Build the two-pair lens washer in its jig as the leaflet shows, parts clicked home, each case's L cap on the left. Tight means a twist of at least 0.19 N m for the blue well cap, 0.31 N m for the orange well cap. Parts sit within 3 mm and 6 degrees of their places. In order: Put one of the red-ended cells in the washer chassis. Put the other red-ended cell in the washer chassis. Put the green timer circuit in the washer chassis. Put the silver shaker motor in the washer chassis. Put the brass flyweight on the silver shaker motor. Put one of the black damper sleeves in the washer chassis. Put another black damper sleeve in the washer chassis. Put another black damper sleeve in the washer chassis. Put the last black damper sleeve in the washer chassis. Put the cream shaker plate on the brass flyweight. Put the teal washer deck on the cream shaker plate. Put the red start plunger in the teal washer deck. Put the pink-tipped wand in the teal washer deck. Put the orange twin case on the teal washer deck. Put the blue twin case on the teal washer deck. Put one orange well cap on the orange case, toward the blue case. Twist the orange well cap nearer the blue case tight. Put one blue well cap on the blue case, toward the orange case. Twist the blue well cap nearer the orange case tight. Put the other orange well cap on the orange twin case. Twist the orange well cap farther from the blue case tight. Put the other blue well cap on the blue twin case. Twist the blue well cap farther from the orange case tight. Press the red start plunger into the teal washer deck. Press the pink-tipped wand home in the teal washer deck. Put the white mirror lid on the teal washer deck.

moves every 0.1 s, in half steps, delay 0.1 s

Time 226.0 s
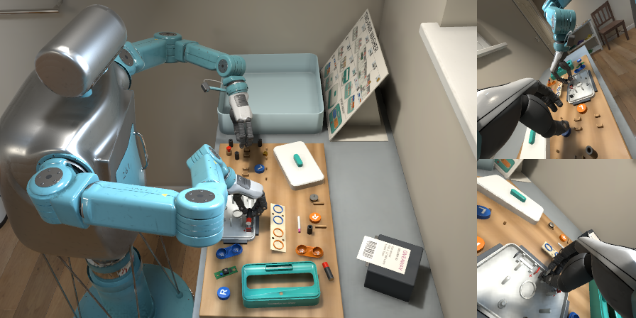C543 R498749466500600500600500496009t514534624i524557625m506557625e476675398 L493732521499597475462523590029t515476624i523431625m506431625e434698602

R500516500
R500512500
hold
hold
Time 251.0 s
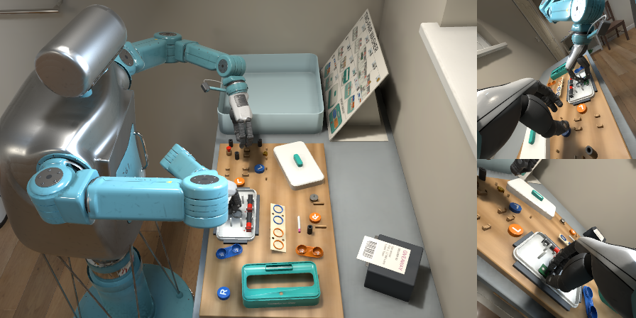C543 R481752472500600500600500496010t515533624i524557626m507559626e478675410 L493732521499597475462523590029t515476624i523431625m506431625e434698602

Rt500498499i500502499m500503499
Rt500497500i500503500m500503500
Rt500496500i500503500m500503500
Rt500498500i500504500
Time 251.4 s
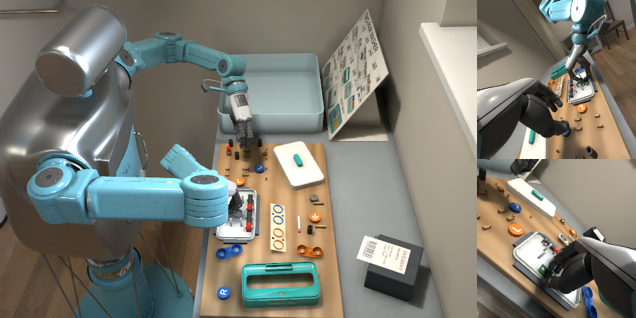C543 R481752472500600500600500496016t515530624i524560625m507562625e478675410 L493732521499597475462523590029t515476624i523431625m506431625e434698602

Rm500502500
Rt500501500m500501500
Ri500501500
Ri500501500 Le502486503
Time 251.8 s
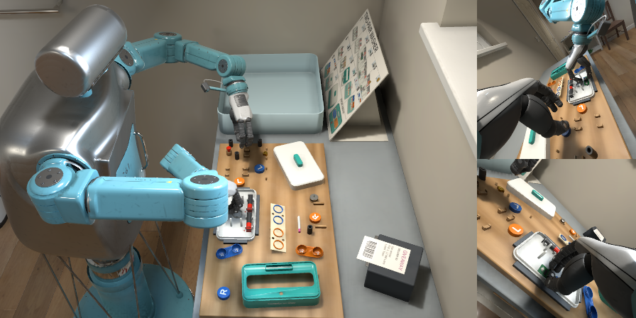C543 R481752472500600500600500496019t515529624i524563625m507564625e478675410 L493732521499597475462523590029t515476624i523431625m506431625e434698602

Le504474507
Le506470508
Le504472507
Le504470507
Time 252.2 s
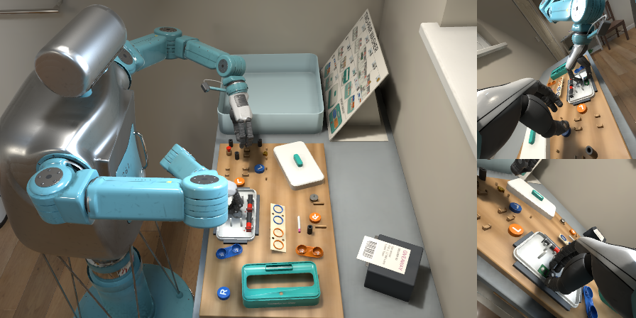C543 R481752472500600500600500496019t515529624i524564625m507564625e478675410 L493732521499597475462523590029t515476624i523431625m506431625e435693604

hold
hold
R501500502
hold
